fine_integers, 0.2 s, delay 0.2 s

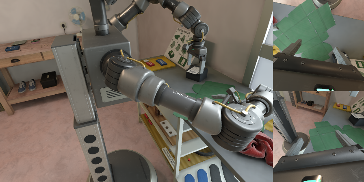R 477 -243 131, -31 87 -39, 83 45 33, 110. L 527 -24 234, 0 0 -100, 0 100 0, 110. Base. Camera -10 -798 654, 20 83 -53, 96 -28 -7
47699,-24259,13096,-8848,-19270,-10014,11000,52712,-2419,23392,7,-31414,-34,11000,0,0,0

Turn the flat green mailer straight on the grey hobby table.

51947,-18172,11317,-2102,-24803,-9087,11000,52704,-2389,23372,7,-31413,-16,11000,-1,0,1
